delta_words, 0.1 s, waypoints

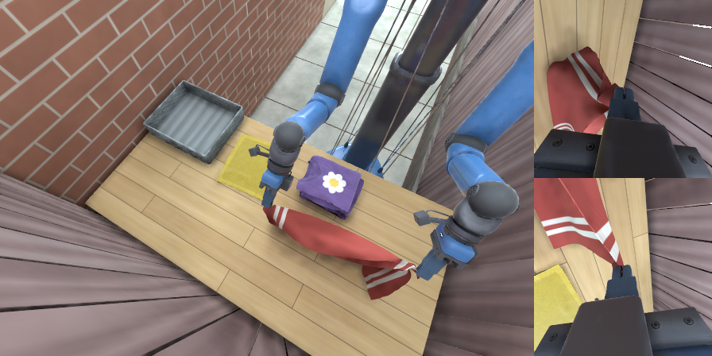R -20 702 240, -26 84 -47, -42 -54 -73, 2. L 360 650 42, -31 77 -55, -38 -63 -67, 2. Base. Camera 977, -3 91 41, 100 3 0

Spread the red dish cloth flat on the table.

R right 5 up 8 away 10 tipaway 0 open 3 L right 7 up 14 away 13 tipaway 1 tipright 1 open 2 B500500500
